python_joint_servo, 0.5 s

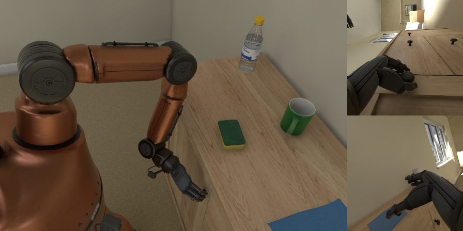R joints -12 41 -6 132 -17 -79 55, 518 0 1095, 51 84 -19, 84 -44 33, 81, tips 13 -10 103, 18 89 104, 3 90 105, -11 90 102. L joints 52 80 -5 109 -61 -80 -68, 395 287 706, 74 22 -63, -57 71 -42, 29, tips 13 -17 105, 18 -58 106, 3 -59 106, -10 -59 103. Torso joints 150. Camera 502 -141 1548, -30 61 -74, 88 47 3
right.servo_j([-0.205, 0.719, -0.096, 2.310, -0.292, -1.384, 0.961])
right.gripper.move(0.081)
right.move_thumb(0.013, -0.010, 0.103)
right.move_index(0.018, 0.089, 0.104)
right.move_middle(0.003, 0.090, 0.105)
right.move_ring(-0.011, 0.090, 0.102)
left.servo_j([0.915, 1.391, -0.086, 1.899, -1.071, -1.391, -1.185])
left.gripper.move(0.029)
left.move_thumb(0.013, -0.017, 0.105)
left.move_index(0.018, -0.058, 0.106)
left.move_middle(0.003, -0.059, 0.106)
left.move_ring(-0.010, -0.059, 0.103)
torso.move(0.150)

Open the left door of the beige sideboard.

left.servo_j([0.916, 1.390, -0.086, 1.898, -1.070, -1.391, -1.182])
left.gripper.move(0.008)
left.move_thumb(0.016, -0.053, 0.091)
left.move_index(0.017, -0.036, 0.098)
left.move_middle(0.003, -0.046, 0.101)
left.move_ring(-0.010, -0.050, 0.102)
